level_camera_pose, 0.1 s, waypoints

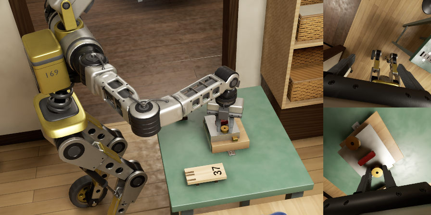R 139 971 1028, 0 100 0, 97 0 -26, 28. L -169 737 1611, 0 100 0, 43 0 -90, 110. Camera 1873, -5 64 76, 100 7 0
R535743507500600500597500474028 L458684653500600500543500410110

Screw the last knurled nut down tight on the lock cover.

R535743507500600500596500474036
